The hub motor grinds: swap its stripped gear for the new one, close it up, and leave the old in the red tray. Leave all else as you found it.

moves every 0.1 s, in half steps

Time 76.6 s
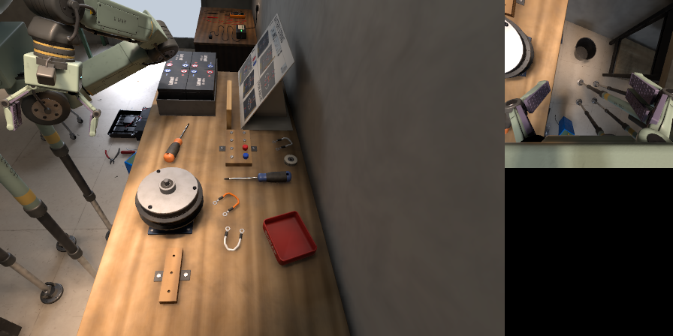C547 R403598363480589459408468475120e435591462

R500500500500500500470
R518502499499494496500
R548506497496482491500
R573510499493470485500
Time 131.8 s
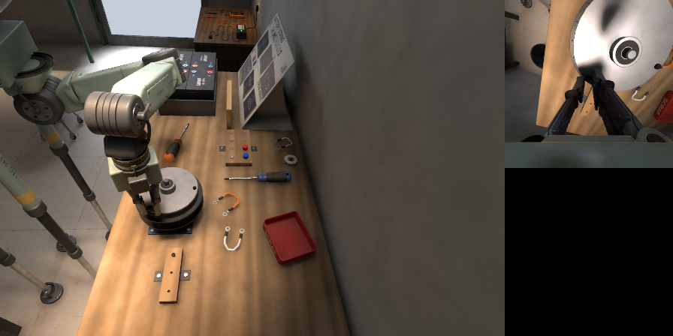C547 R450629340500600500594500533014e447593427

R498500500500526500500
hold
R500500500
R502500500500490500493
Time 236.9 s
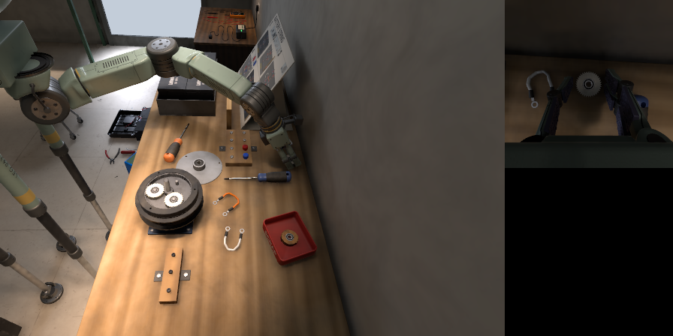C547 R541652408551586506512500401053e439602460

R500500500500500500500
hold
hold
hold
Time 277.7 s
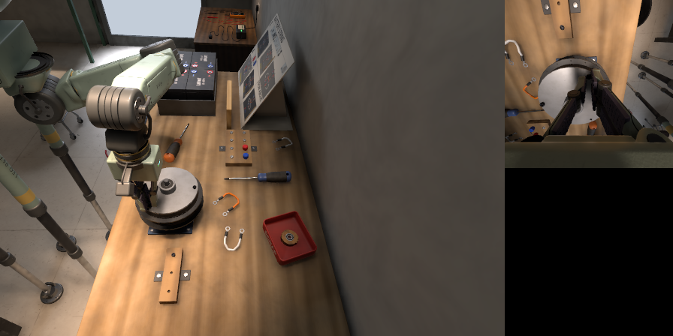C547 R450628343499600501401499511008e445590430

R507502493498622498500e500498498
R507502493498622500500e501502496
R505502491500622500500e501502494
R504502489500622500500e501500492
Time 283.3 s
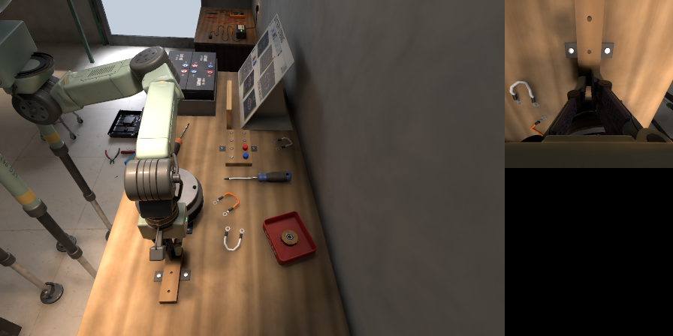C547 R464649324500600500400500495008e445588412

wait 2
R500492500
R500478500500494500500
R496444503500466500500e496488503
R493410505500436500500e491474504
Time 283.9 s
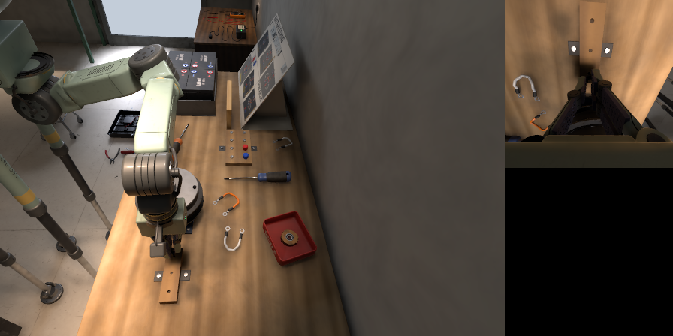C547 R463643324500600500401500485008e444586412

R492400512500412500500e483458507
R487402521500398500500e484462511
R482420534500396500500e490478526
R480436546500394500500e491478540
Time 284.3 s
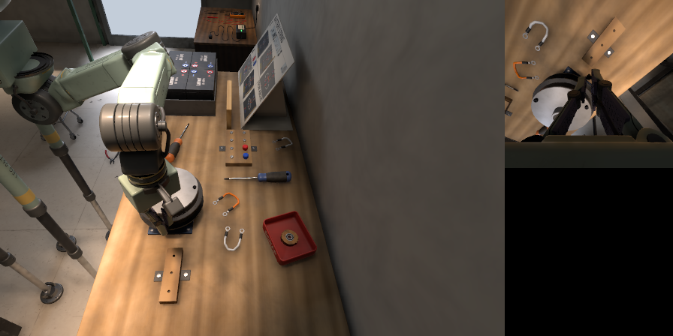C547 R461623329500600500434500425008e442579416

R476454559500392500500e491482554
R473470566500394502500e491486563
R474484572500394502500e490494569
R475490574500392502500e486494572
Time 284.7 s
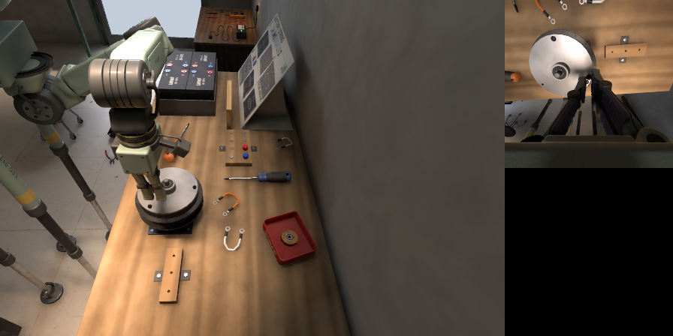C547 R455616342501600499507499400008e439576429

R473496576502394502500e487500573
R473498578502396502500e481498575
R472508584500394502500e466488585
R475518586500398502500e469502587
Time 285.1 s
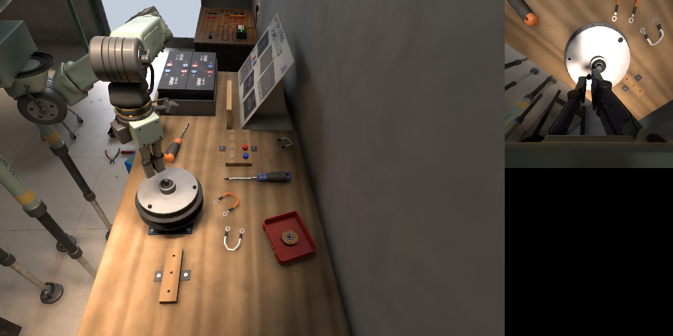C547 R450615359501600499576499435008e435575446

R482530560500422502500e482514560
R493538528500450502500e493514530
R499534506502472502500
R500522502500484500500
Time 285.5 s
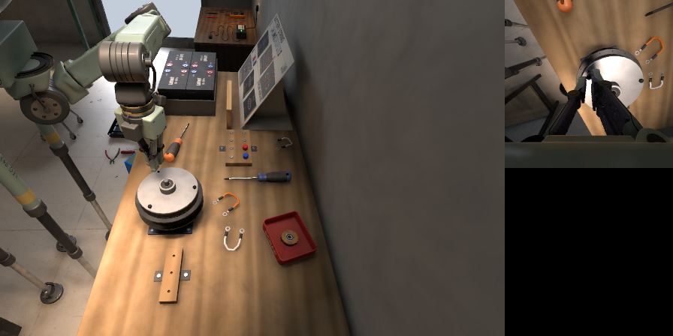C547 R447622368500600500596500472008e432577455

R500510500500494500500
hold
hold
hold
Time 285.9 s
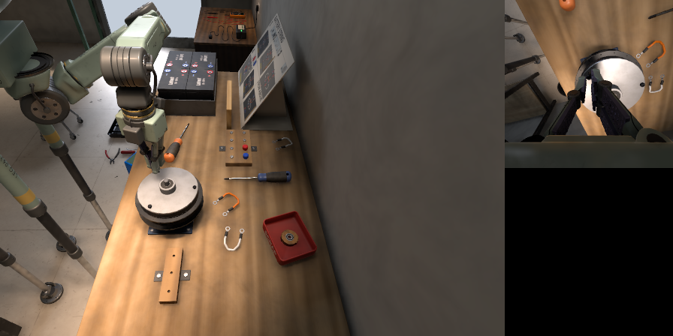C547 R447623368500600500597500474008e432577456

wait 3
R502502498
R502506498
R502508498
R500510498
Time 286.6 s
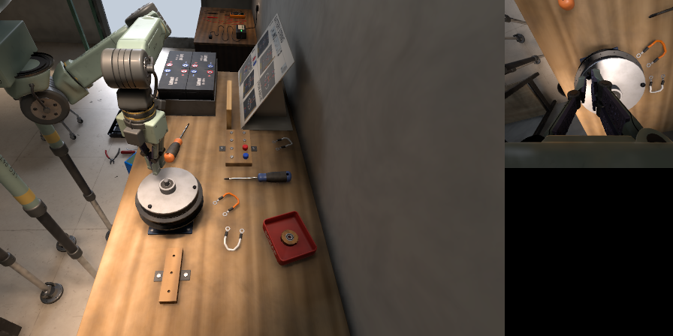C547 R448624367500600500597500474008e432577455

R500510498
R500510498
R500510500
R500510500
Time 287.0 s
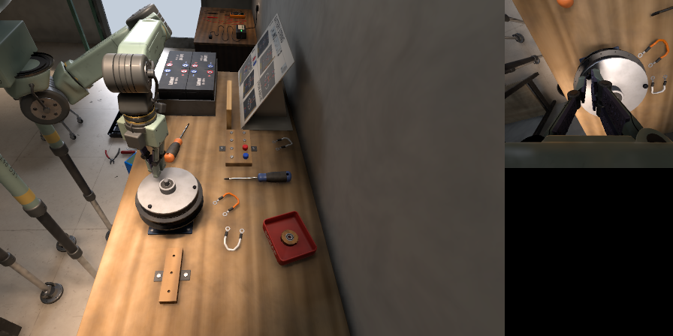C547 R448626367500600500597500474008e433578455

R500510502
R500510500
R500508500
hold
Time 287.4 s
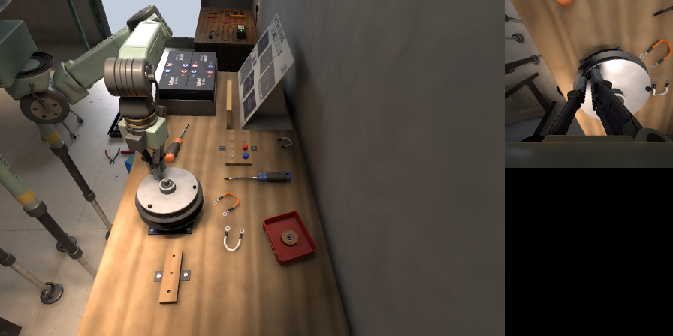C547 R448628367500600500597500475008e433579456

hold
R498502500500550500500
R496502503500600500500e524550500
R497502505500620500500
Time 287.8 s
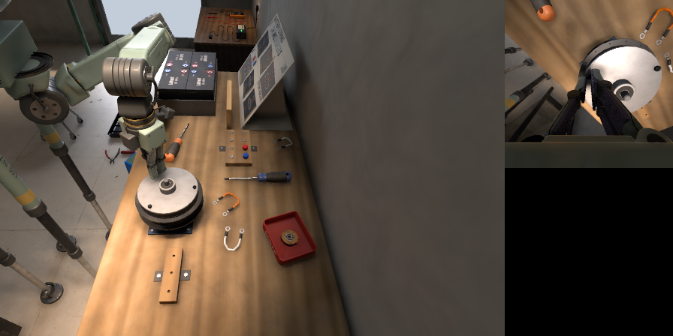C547 R447628368500600500575500434008e435583456

R497502505500622500500
R499502504500622500500e509524503
R501502506500624500500e503512504
R503502506500620500500e499506506
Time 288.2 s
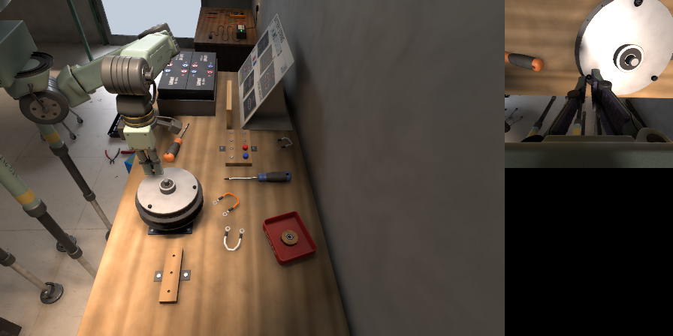C547 R446628369500600500496500400008e438589456

R505502505500622500500e494494509
R507502505500622500500e499504504
R509502503500622500500e501506504
R508502501498624500500e502508502
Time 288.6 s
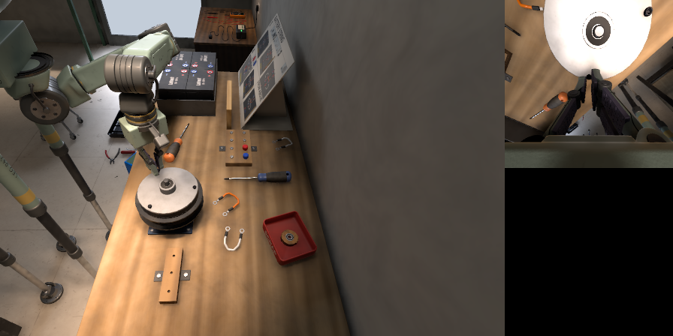C547 R447628371500600500419500441008e437590457

R510502498498622500500e498498502
R510502498500620500500e496492501
R509502496500622498500e501500496
R509502494498624500500e500498498
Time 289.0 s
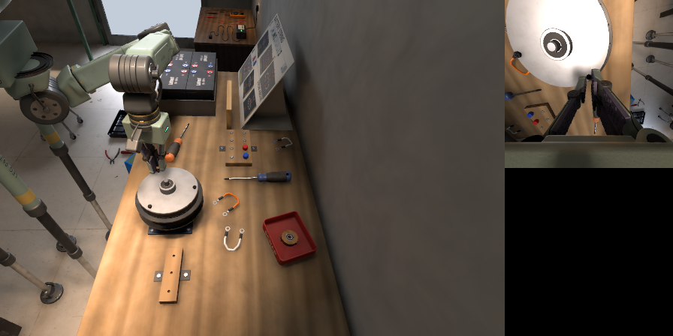C547 R449628371500600501403500525008e437590457

R509502492498622500500e502500498
R506502491498622498500e503500493
R504502489500622498500e503498493
R504502489500622500500e505502491
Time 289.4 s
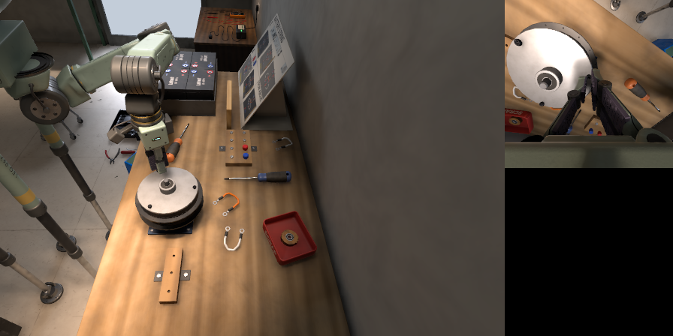C547 R450628370500600501460500591008e437589457

R502502489500624500500e505502493
R500502490498620500500e505504493
R498502490498620500500e501498496
R496502491498624500500e505508493
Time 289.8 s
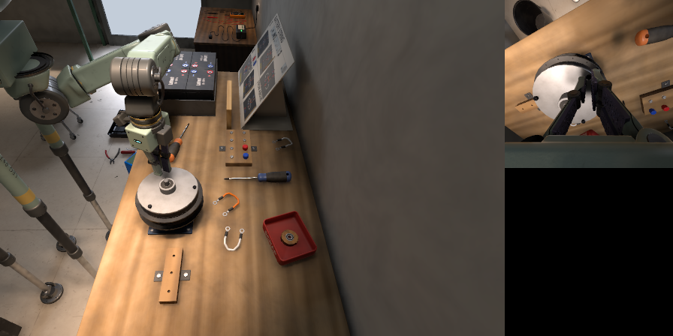C547 R450628368500600500545500589008e438589455

R494502491500622500500e505506493
R495502493500624500500e507510493
R493502495500612500500e511520492
R495502497498572500500
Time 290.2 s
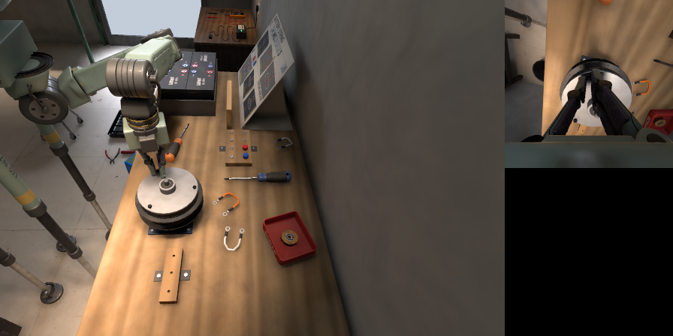C547 R449628367500600500597499526008e439592453

R500502498498526500500
hold
hold
R504502499500450500506
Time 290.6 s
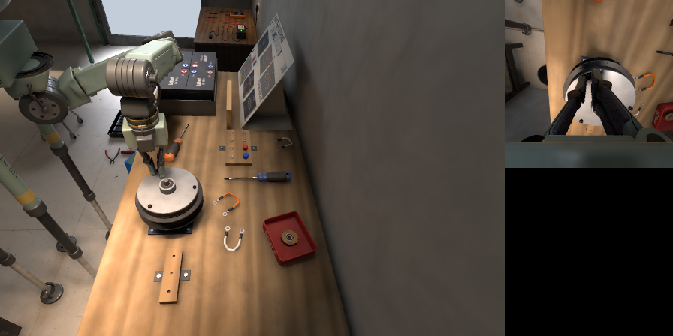C547 R449628367500600500597500524008e440593453

R506502501500400500500
R505502503500378500500
R503500506500378500500e472448513
R503500506498378500500
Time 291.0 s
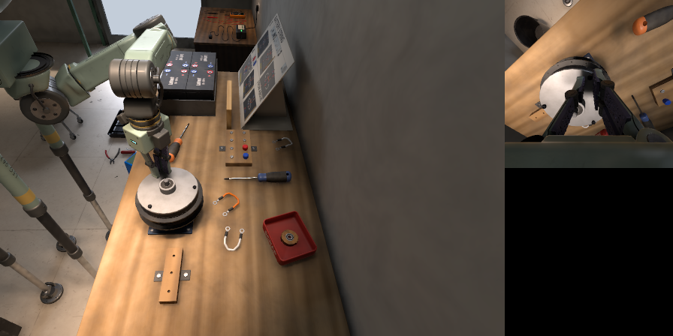C547 R450629368500600500543500591014e436584455

R503500506498380500500e487480508
R501500508500380500500e497500507
R499502506500380500500e497500507
R497500505500382500500e501506504
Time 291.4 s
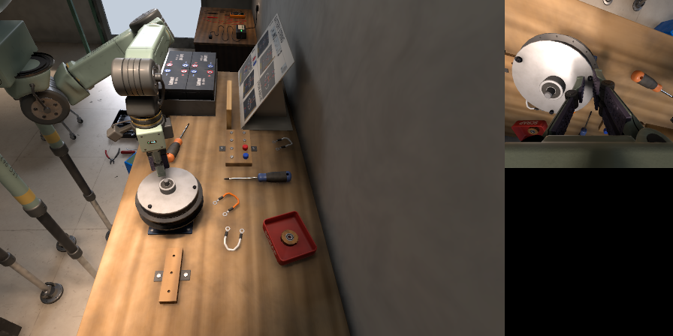C547 R450629369500600500457500590014e433581457

R497500505500378500500e495494505
R497500505500380500500e495496505
R494500503500380500500e499504504
R494500501500378500500e497498505
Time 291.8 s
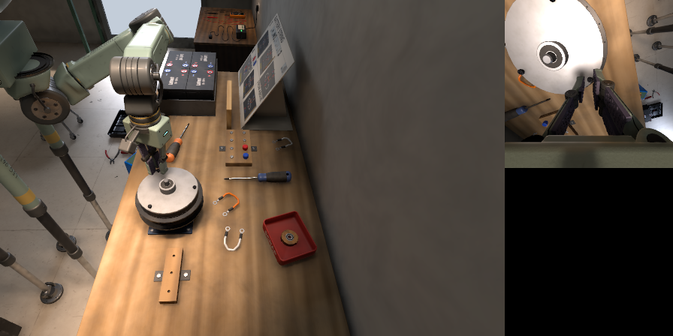C547 R449629370500600500403500523014e433581458

R494500501500378500500e498498502
R494500499500380500500e496492503
R494502499500378500500e498496500
R493500497500378500500e502502498
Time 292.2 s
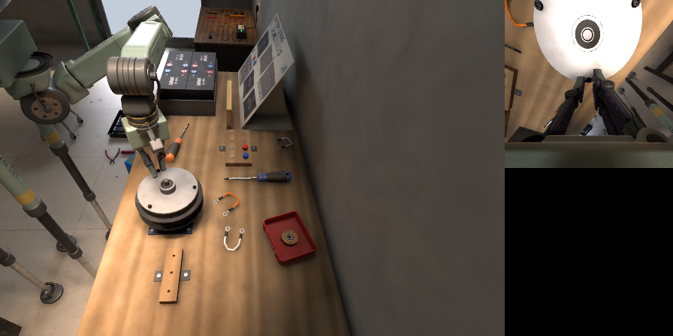C547 R447629370500600500421500438014e432580458

R495500495500378500500e504506497
R497500494500378500500e503502495
R499500494500380500500e507506495
R499500494500378500500e507508495
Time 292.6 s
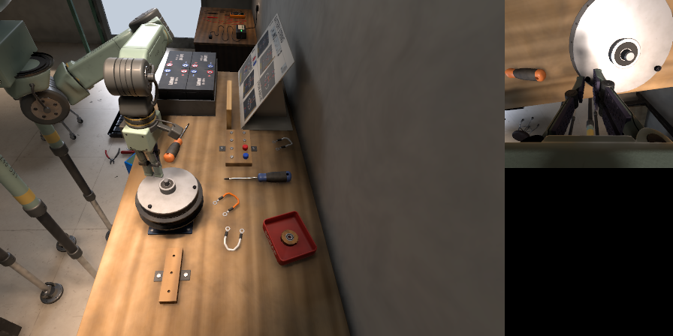C547 R447629369500600500498500400014e433581457

R501500494500380500500e503500495
R503500493500378500500e503500495
R503500493500380500500e497490496
R503500495500380500500e499496496
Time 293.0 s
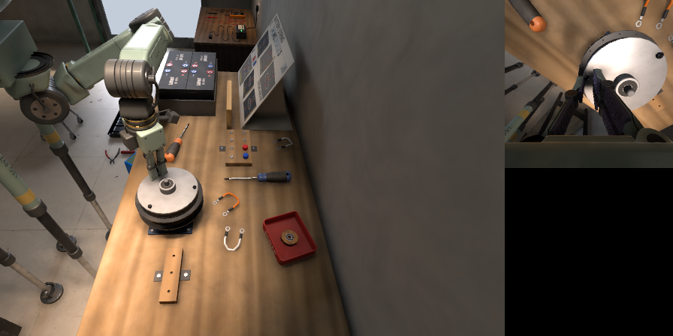C547 R447629367500600500577500436014e434580456

R506500497500388500500e496490499
R504500499500428500500
R502500500500472500500
hold
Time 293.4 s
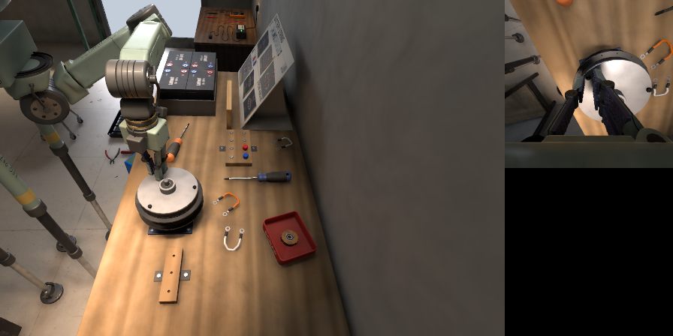C547 R448629367500600500597500475014e433578456

R500500500
R500500500500500500493
R498500502
R496500503500510500500
R496500503500550500500
